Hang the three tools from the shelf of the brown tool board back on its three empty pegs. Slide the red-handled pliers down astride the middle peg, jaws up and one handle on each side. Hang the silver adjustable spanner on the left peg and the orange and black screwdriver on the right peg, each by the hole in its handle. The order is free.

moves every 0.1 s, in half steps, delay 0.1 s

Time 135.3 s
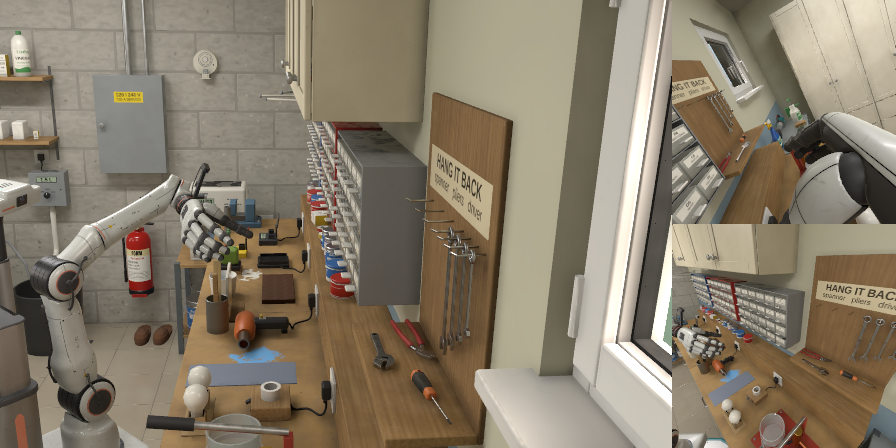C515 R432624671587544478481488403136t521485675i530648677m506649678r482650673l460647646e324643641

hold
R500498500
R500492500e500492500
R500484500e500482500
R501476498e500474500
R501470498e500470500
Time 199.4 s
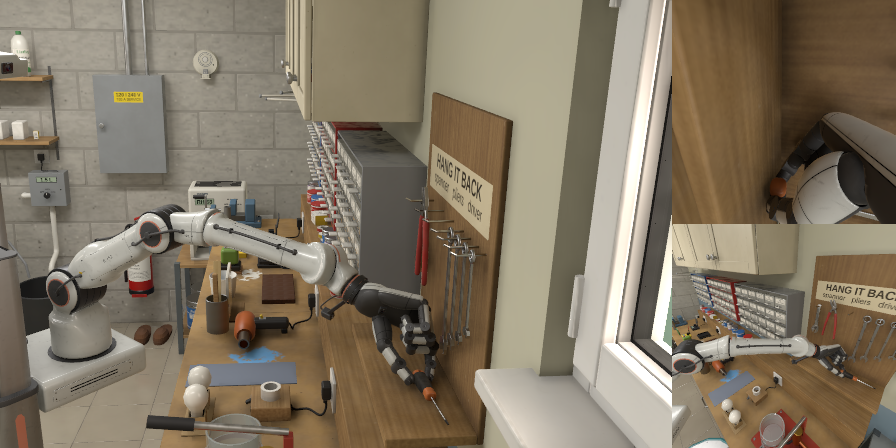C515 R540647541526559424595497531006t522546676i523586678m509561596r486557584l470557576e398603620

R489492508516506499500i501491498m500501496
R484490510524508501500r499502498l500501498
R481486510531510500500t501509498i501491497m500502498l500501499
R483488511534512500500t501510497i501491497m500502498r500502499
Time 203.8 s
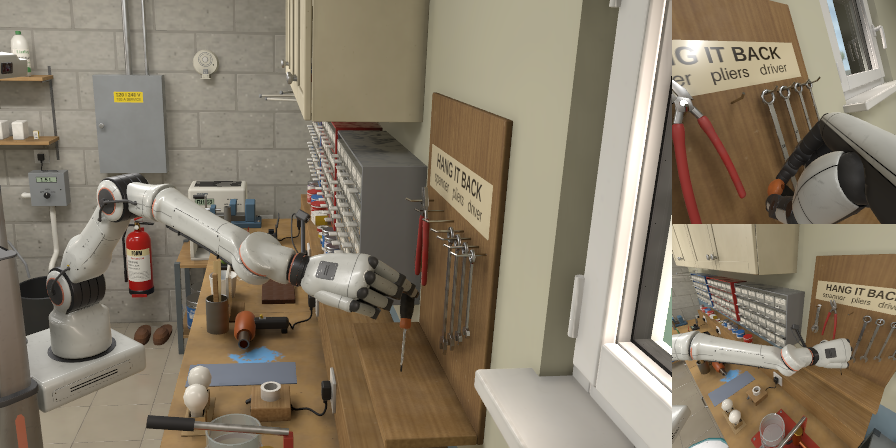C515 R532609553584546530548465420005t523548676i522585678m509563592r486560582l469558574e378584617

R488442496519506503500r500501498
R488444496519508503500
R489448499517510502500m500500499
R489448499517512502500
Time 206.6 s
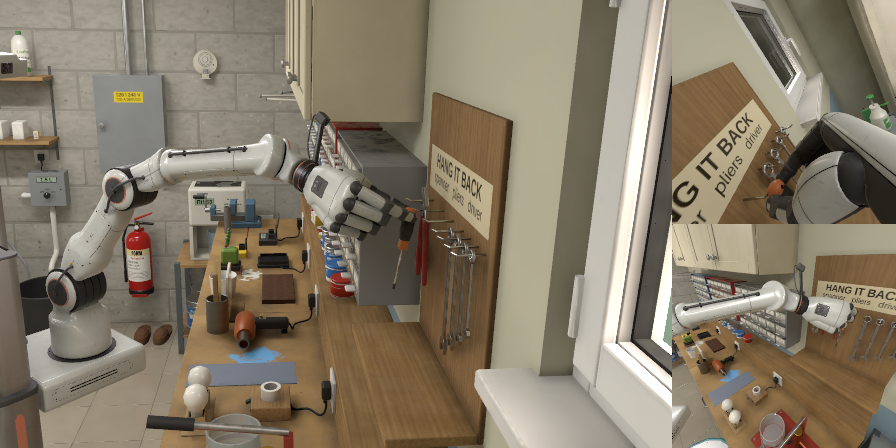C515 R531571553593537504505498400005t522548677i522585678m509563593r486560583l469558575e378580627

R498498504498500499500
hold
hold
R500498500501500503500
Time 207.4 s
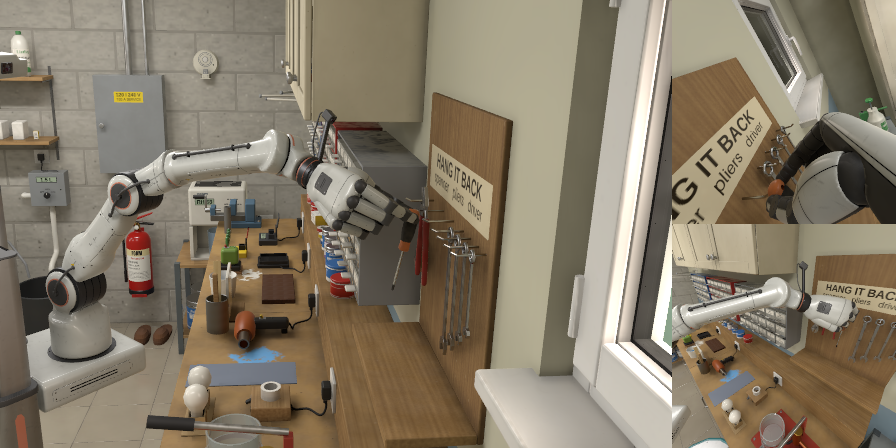C515 R532571553590543504506498400005t522548677i522585678m509563593r486560583l469558575e382583626

R509500505t500505498i500495498m500500498r499501498
R507500504499500502500t500504499i500496499m500500499r500500499
R507502504
R508502502m500500501r500500501l500500501
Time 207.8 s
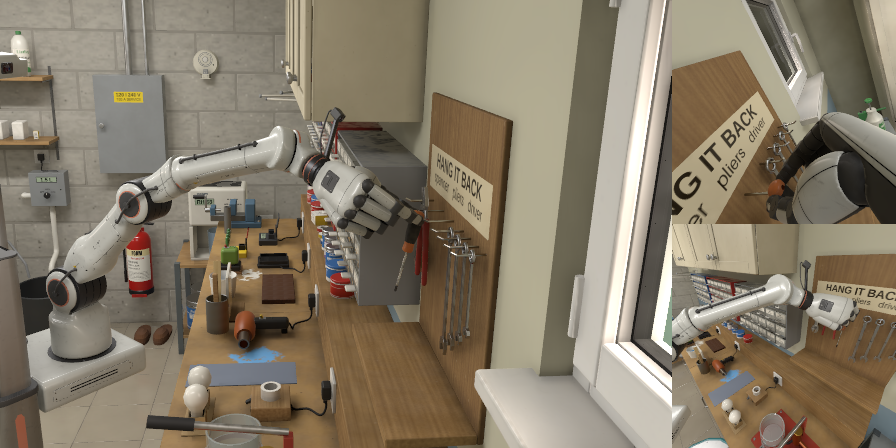C515 R534572553589546504506497400005t522547676i522585678m510563592r486560582l469558574e387588624

R510502503501500498500
R509504505500500496500
R507502504
R505500503501500494500
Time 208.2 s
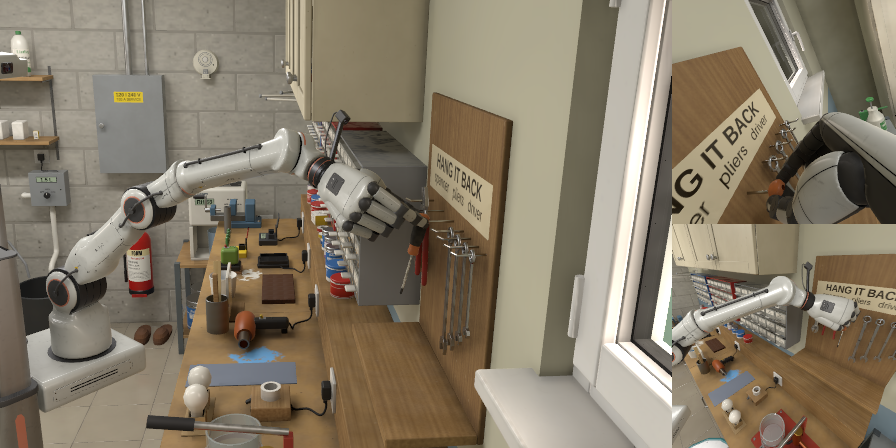C515 R537573553589545504506497400005t522548676i522585678m510563593r486560583l469558575e389590624

R507502504501500489500
R507504504500500487500
R507502504501500485500t501505499i501495498
R507504504502500483500t501504499
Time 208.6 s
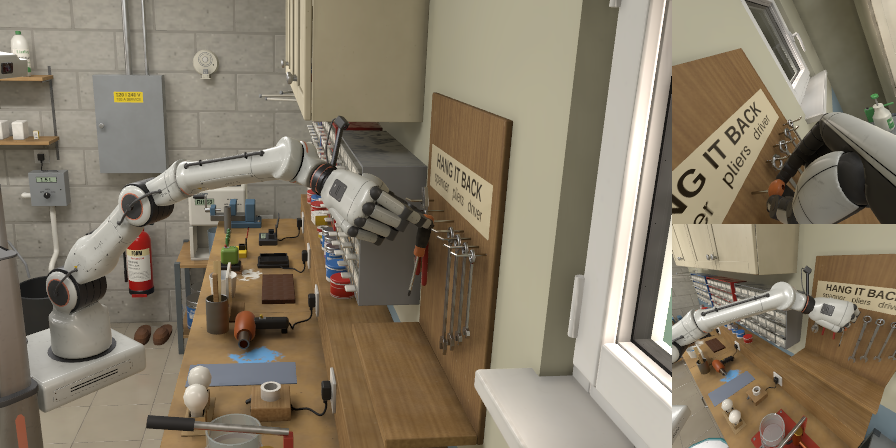C515 R539574553592539504506497400005t521548676i522585678m510563593r486560583l469558575e387588625

R507504504501500485500m499500501
R507502504502500488500
R509500505503500490500i500496499
R509500505501500494500
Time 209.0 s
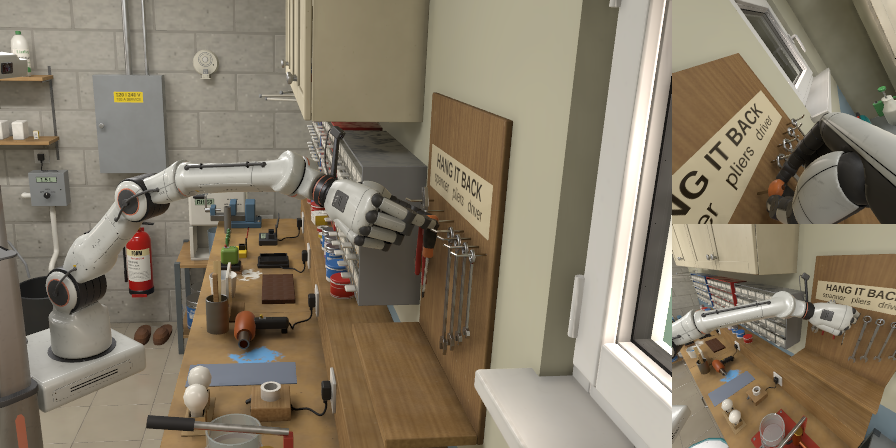C515 R541575554596529505506498400005t522548676i522585678m509563594r486560583l469558575e385586626

R507500504500500496500
R504500502
hold
R498498504
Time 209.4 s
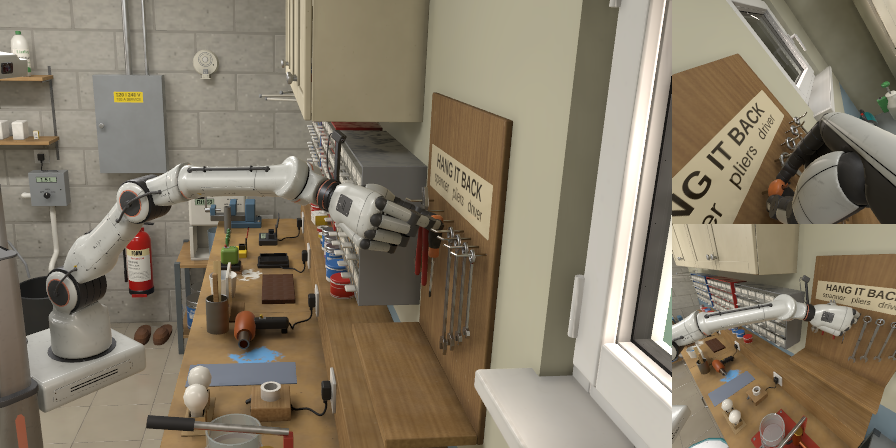C515 R544575554597525505506499400005t522548676i522585678m509563594r486560583l469558575e386587625

hold
Rt501503499i501496499
Rt500501500i500499500
Rt500499500i500501500
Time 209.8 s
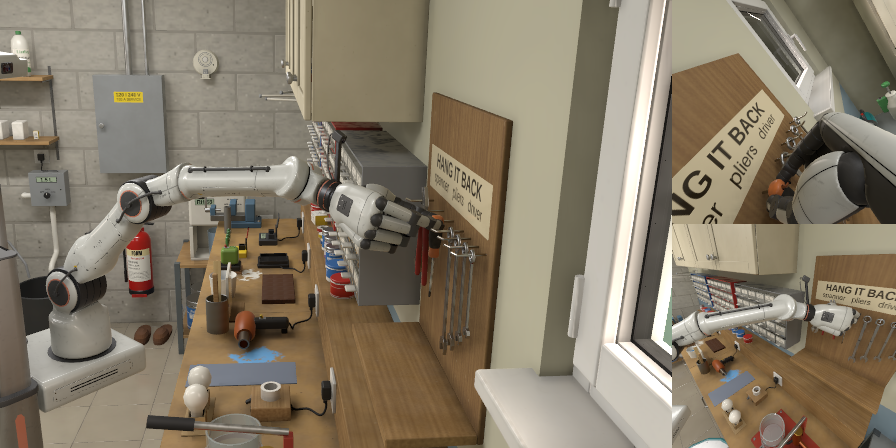C515 R544575554597525505506499400005t522548676i522585678m509563594r486560583l469558575e387587626

R497498501t500499500
Rt500498500i500502500
Rt500497500i499503500
Rt500495500i499505500m500500501r500500501l500500501
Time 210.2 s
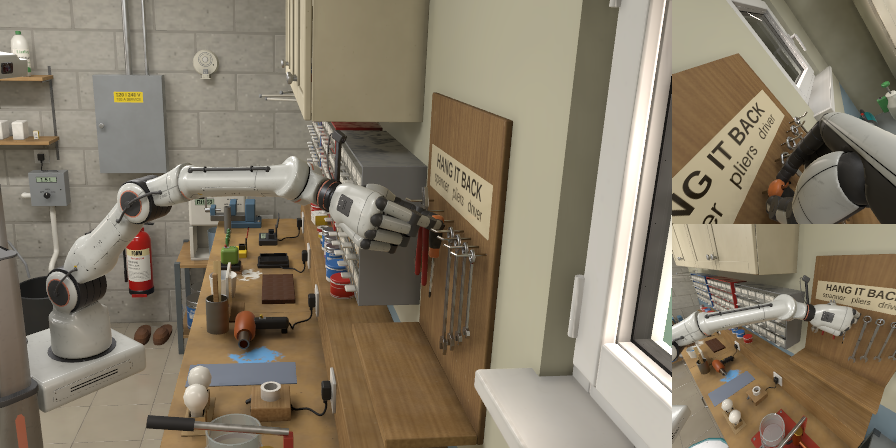C515 R544575554597525505506499400008t522546676i522587678m509563594r486560583l469558575e387587625

R496498503t500494500i499506500m500500503r500499503l501498504
Rr500501505l501498504
Rm500500503r500498508l500499503
Rm500500503l500500502
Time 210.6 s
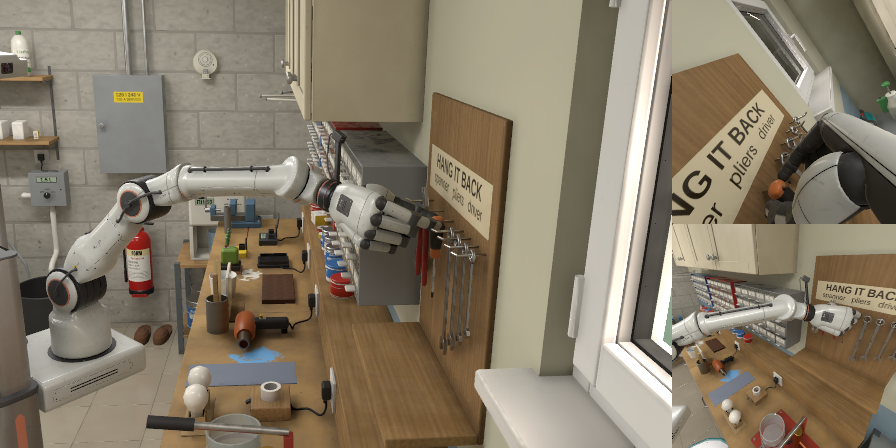C515 R544575554597525505506499400016t522540676i522593678m509563596r486559586l469557578e386587626

Rm500500503r500498505l500500502
Rm500500503l501500502
R495498502m500500503r500499502l501500502
Rm500500503l501500502
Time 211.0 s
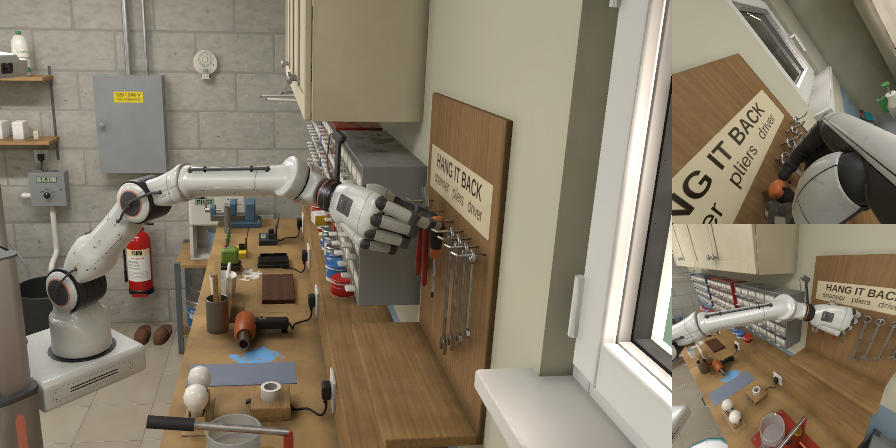C515 R544575554597525505506499400018t522540676i521594678m509563599r486558593l469556581e386587626

R493498501m500500503l500500502
R490498502m500500503
R482498500m500500503l500499502
R470496498l501499501
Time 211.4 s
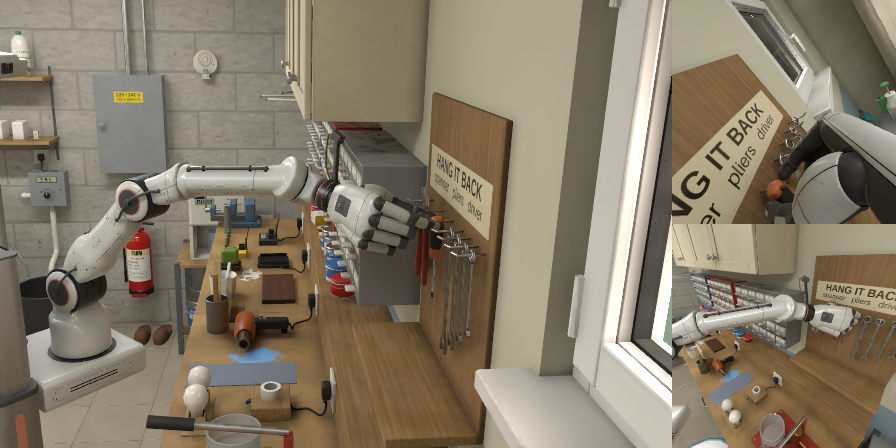C515 R543575554597525505506499400018t522539676i521594678m509562603r486557594l469556583e385586626

R450498497
R432498496
R422498493
R424498494
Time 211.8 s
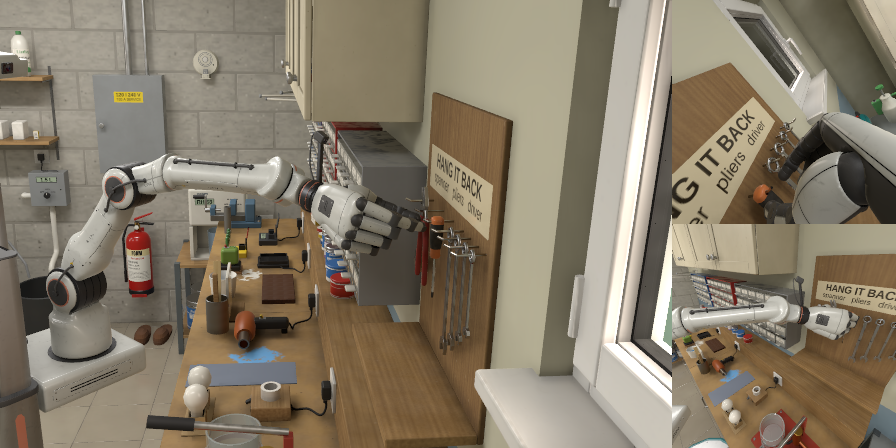C515 R533575553597525505506499400018t522539676i521594678m509562605r486557594l470555584e376578628

R452500497
R483500502
hold
hold
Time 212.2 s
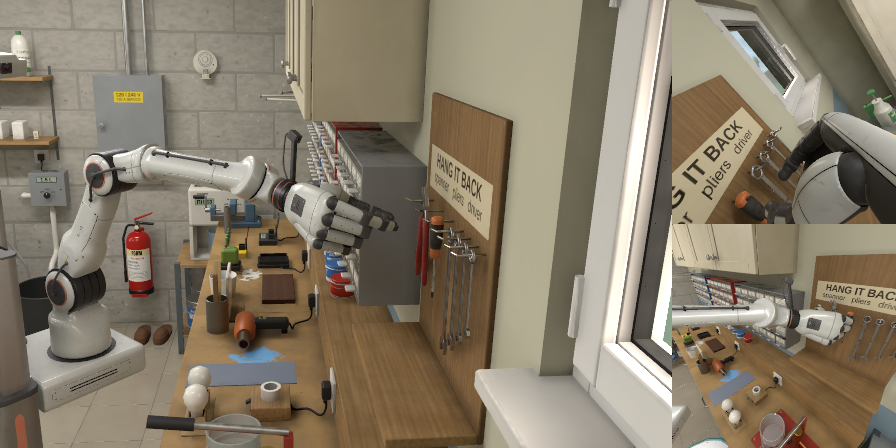C515 R522575552597525505506499400018t522539676i521594678m509562605r486557594l470555584e367573631

hold
hold
hold
hold
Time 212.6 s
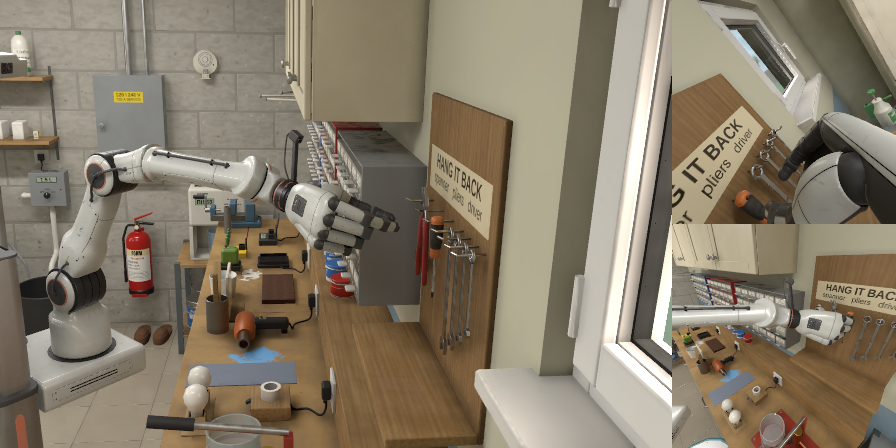C515 R522575552597525505506499400018t522539676i521594678m509562605r486557594l470555584e367573631

hold
hold
hold
hold
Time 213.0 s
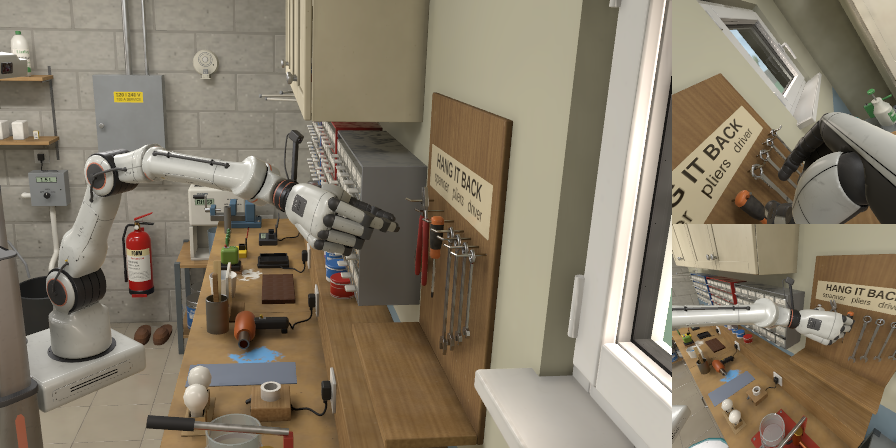C515 R522575552597525505506499400018t522539676i521594678m509562605r486557594l470555584e367573631

hold
hold
hold
hold
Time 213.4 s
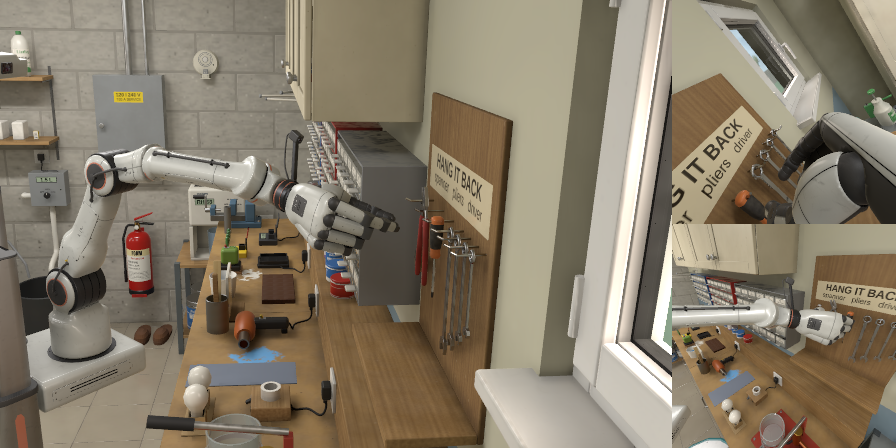C515 R522575552597525505506499400018t522539676i521594678m509562605r486557594l470555584e367573631

done
